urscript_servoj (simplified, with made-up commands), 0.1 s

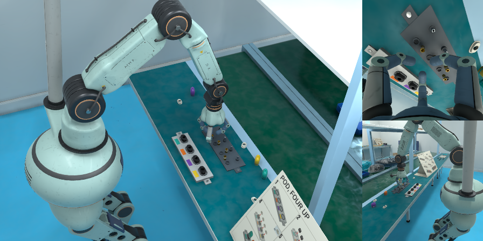R joints 2 38 111 0 22 65, 437 -17 43, 0 0 -100, 39 -92 0, 32, tips 0 -24 132, 21 12 132, -21 12 132. Torso joints 274. Base. Camera -189 -1161 1348, 29 67 -69, 92 -39 1
servoj([0.0343, 0.6717, 1.9429, 0.0004, 0.3907, 1.1390])
rq_move(197)
set_thumb([0.000, -0.024, 0.132])
set_index([0.021, 0.012, 0.132])
set_middle([-0.021, 0.012, 0.132])
set_torso([0.274])
set_base([0.000, 0.000, 0.0000])

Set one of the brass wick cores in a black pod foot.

servoj([0.0075, 0.7019, 1.8960, 0.0171, 0.4090, 1.1686])
set_base([0.000, 0.000, -0.0002])
